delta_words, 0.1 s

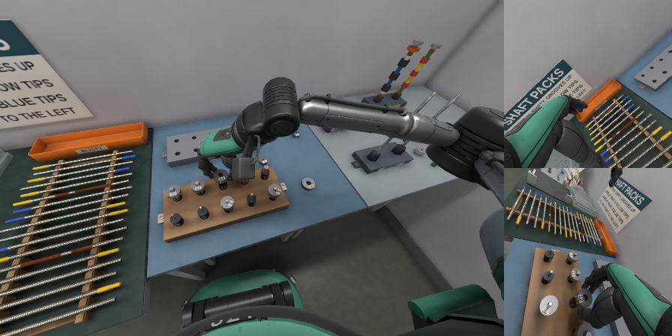R -63 336 224, -2 100 -1, -95 -1 31, 28, tips 14 24 124, 24 67 126, 6 67 126, -10 43 56, -22 42 51. L -438 174 167, 0 100 0, 18 0 -98, 96, tips 15 12 123, 21 -106 124, 4 -106 125, -13 -107 122, -28 -104 102. Camera 421, 3 81 59, 100 -4 0

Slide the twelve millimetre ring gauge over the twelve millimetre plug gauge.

R down 3 close 15t501512497i499494499m500495498r500500500l500500500 L right 0
